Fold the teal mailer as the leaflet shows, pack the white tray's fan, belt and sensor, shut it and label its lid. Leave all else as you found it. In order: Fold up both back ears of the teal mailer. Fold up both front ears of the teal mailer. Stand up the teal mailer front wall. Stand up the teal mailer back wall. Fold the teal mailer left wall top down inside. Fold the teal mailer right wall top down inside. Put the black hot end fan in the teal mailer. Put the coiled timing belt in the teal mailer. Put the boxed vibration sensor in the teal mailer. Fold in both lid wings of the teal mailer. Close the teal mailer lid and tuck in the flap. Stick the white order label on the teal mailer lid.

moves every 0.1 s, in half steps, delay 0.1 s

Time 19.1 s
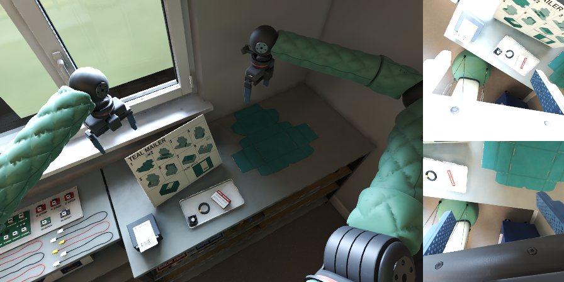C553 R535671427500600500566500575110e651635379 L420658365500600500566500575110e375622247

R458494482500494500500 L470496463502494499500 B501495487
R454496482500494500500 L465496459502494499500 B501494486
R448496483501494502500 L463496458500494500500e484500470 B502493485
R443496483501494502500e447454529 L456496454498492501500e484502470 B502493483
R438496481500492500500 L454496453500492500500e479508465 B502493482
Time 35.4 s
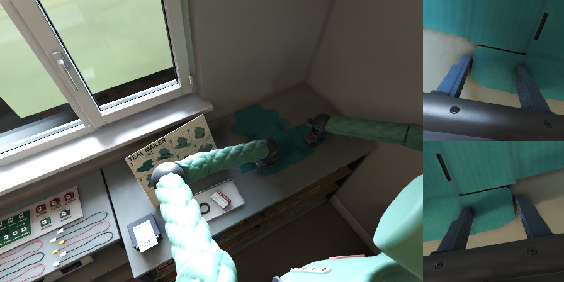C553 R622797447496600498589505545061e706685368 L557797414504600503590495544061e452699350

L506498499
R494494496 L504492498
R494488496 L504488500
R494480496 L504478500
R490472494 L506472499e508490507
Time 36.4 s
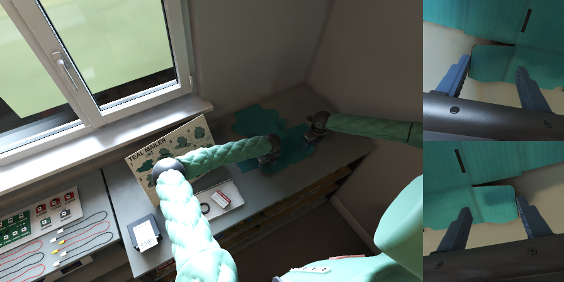C553 R619789445496600498589504545062e707683368 L559789416504600502589496544062e453695352

R467482482496500506500 L530480512503500492500
R465488481492498515484 L533486513508500483483
R465494481488498526468 L530494512512500474467
R461508478483498534500 L535510514517500466500e482540475
R461522478480500538494 L535520514517500461495
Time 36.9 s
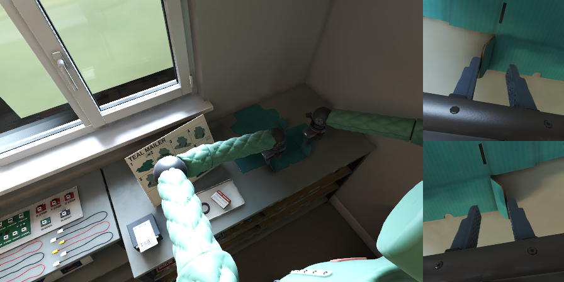C553 R613781442489599495589512544030e708680368 L565781419511599506589488544029e454694353

R461532478482500533500 L536530516513500467500
R461540478489500523500 L536540516511500477500
R464550479494500511500 L533548513506500489500
R460534481499500507500 L535534512504500494500
R470520479e476516511 L528520507
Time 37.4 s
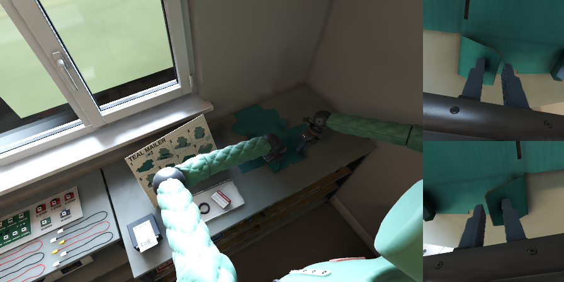C553 R604787438468593483584536541024e707688366 L574787424532593516584464542024e454704348

R477520480 L519522498
R485516487 L510518498
L504510498500500500500
R506484504501500497500 L492484497499500503500e510488511
R519458509503500492520 L479456492497500508520e494468516
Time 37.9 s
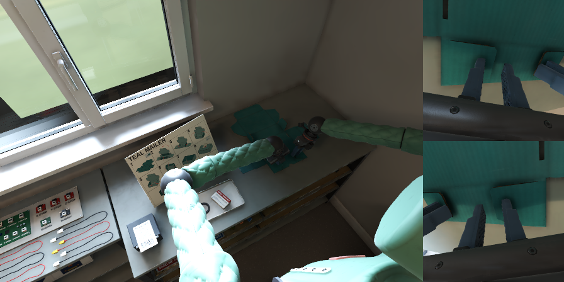C553 R599793435467593484583537542024e704690367 L579793425533593517583463541024e459708348

R531444514508500483500 L466444485492500515500e491458519
R536444516512496479540 L461446478490502520540e500454524
R542444522515482480540 L456444485493518523532
R543446526516462482521 L456446501501536522500
R530464517514440487500 L482468533509558514500
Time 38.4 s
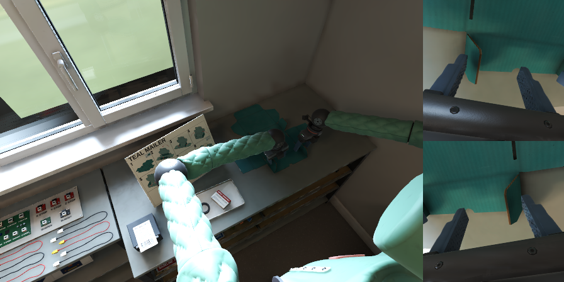C553 R607781440480597490585523548083e708682367 L571781422521597510589477539070e454695353

R517484508512422492500e483490519 L510490564517576508500
R507498501511412495500e479496521 L530504579520586504500
R504500500511412495500 L535508579521586501500
R503500496511412495500 L536516576521588501500e584504524
R502498495511414495500 L533522571521584503500
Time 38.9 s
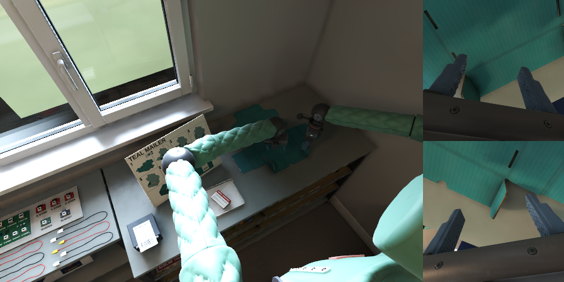C553 R612777443493599493536510593085e707678370 L573778438520597511595483474070e464689359

R502496495511412495500 L537532569523586507500
R503498496509416496500e488496512 L539542564521582508500
R504498498507434497500 L533536546517564508500
R501498497505452497500 L522526534511546506500
R498496496504476498500 L510512517508526503500
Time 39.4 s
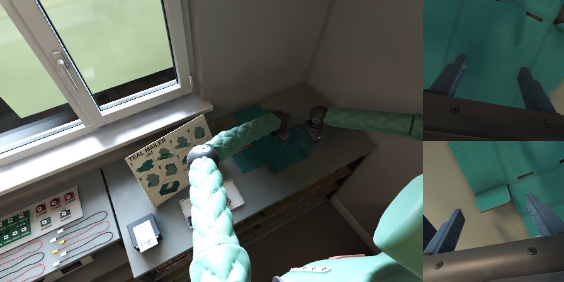C553 R613778442500600498465501594085e707675371 L582788455523597511554496416070e485692363

hold
hold
R498496496500500500500
hold
hold
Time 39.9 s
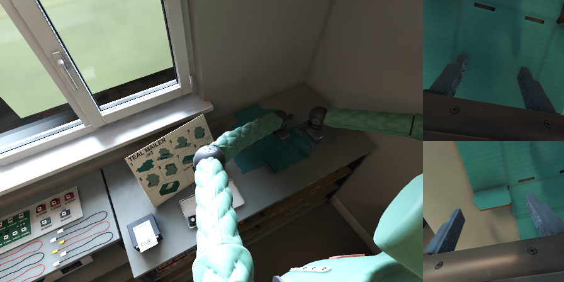C553 R613777442500600500455500590085e707675371 L584790458523597511544500410070e489693363

hold
hold
R499522498 L498512496
R500548500 L497528495e541522494
R500562500 L499534494e543524493
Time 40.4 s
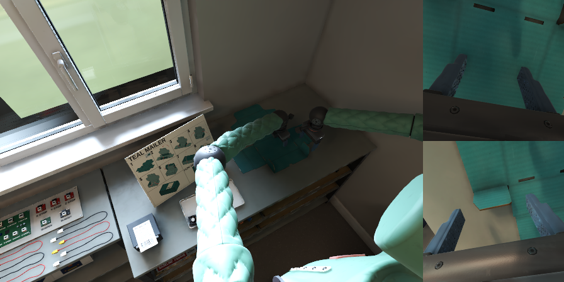C553 R613779442500600500455500589085e707676371 L584790458523597511544500410070e489694363

R501550502 L497524499
R497532504 L499520498
R494506507 L497516499
R494488510 L498522496
R493480512 L498524496
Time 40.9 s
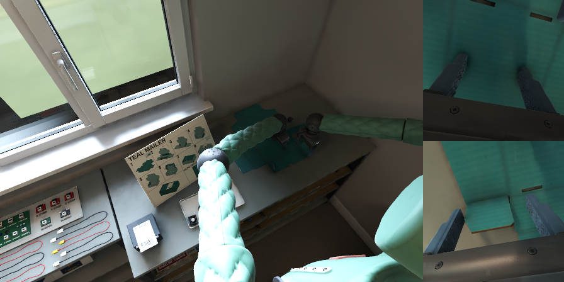C553 R613790443500600500455500589085e703681372 L584796457523597511544500410070e492696362

R491474518504500503500 L498526496
R489470523509500505500
R486466526511500506500
R482466533514500507500e496490506
R480470538517500508500
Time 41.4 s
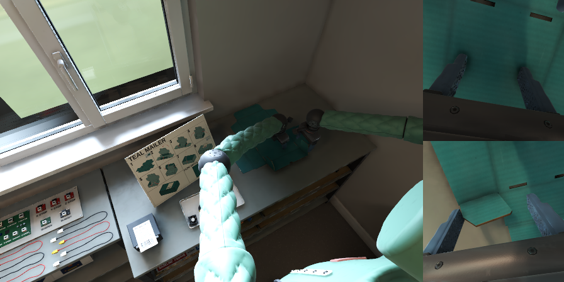C553 R611784447498600503455496589087e703679373 L584796457523597512545500411070e493697362

R480474538517500508500
R479482536514500507500 L500522496
R479488536511500506500 L500518496
R480496534 L500512496
R482504533503500501500 L498508496
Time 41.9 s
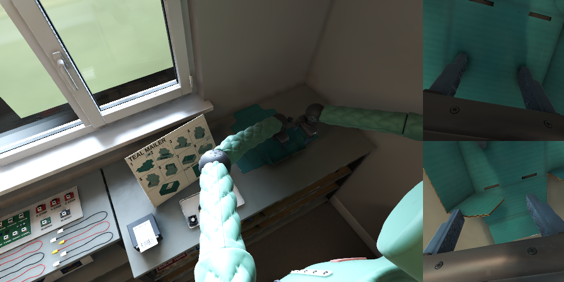C553 R607778456494599513456485588086e701677374 L584796458523597512545500411070e493697362

R483510530495500498500
R485516525489500494500
R488520521485500492500
R488522517485500492500
R493518508491500495500
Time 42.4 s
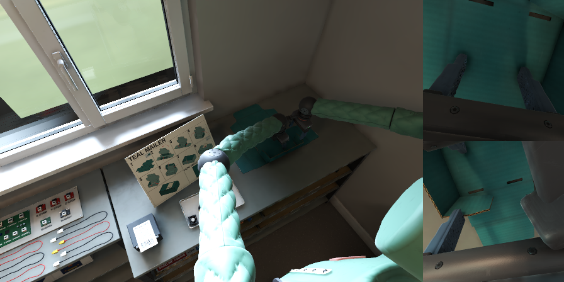C553 R603779464498600504455495589085e691679381 L584796458523597511545500411070e493697362

R498514501
R500512496 L500508496
hold
hold
L496476497500498500530
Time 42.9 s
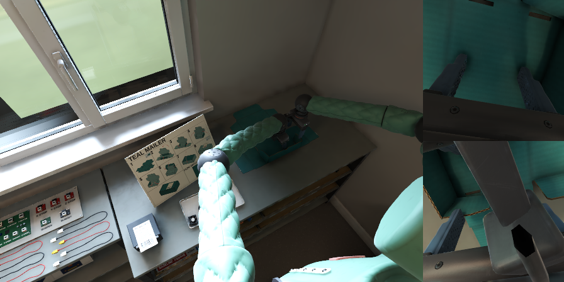C553 R602780465501600499455501589084e687680383 L584796458523597512545500411070e492697362

L495444498e494476510
Re488508503 L495410498e483458515
L498402492e483454515
L509418478
L516448464
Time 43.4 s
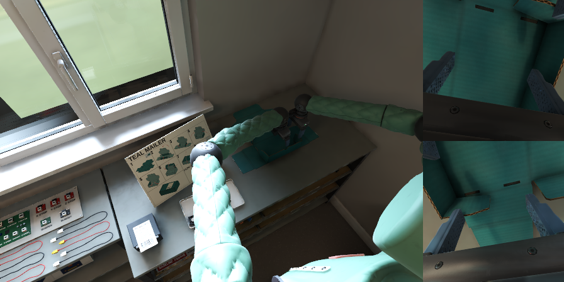C553 R602781466501600499455501589084e687679383 L583784458523597512546500411100e485688364

L522478452
L523498450
L516528464
L506550484e530534493
L497566499e540542492
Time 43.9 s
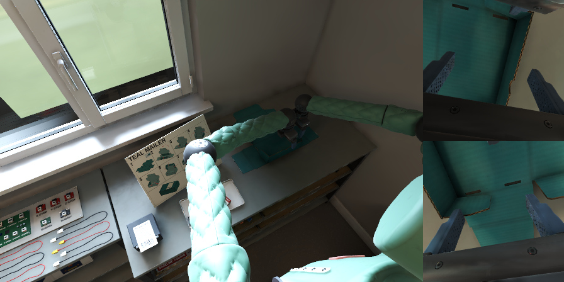C553 R602780465501600499455501589084e687679383 L589777448523597512546500411100e481687364

L493566508e543546489
L492560511e545546488
L492548511e544538490
L493534508
R498506496 L495522504
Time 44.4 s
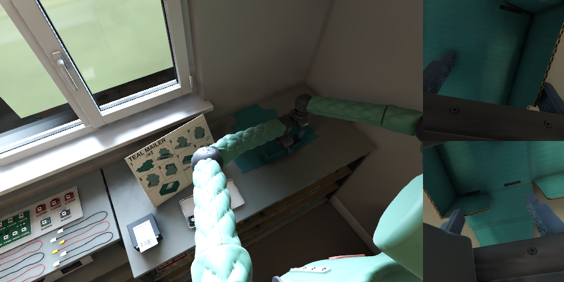C553 R602780466501600499455501589084e687679383 L587794450523597511546500411100e487695362

R492492511 L498510501
R480478534
R464476565
R454490586500498500500e401512544
R454512586500498500500e388522544 L496512497495500498500
